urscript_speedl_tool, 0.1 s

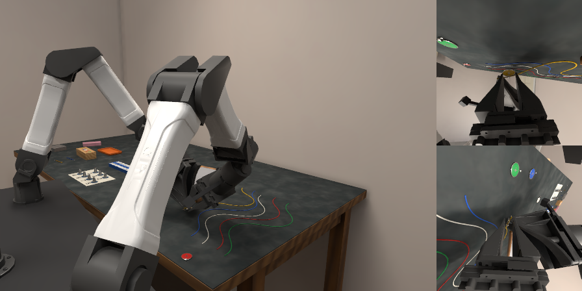R -69 344 771, -50 67 55, -55 -73 39, 16. L -81 353 802, 64 60 -48, 47 19 86, 24. Camera 394, 0 23 97, 100 -1 0

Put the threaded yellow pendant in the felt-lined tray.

speedl(in_tool([0.000, 0.000, 0.000, 0.00, 0.00, 0.00]), a=5) # right
rq_move(215) # right
speedl(in_tool([0.000, 0.000, 0.000, -0.02, 0.02, -0.01]), a=5) # left
rq_move(181) # left
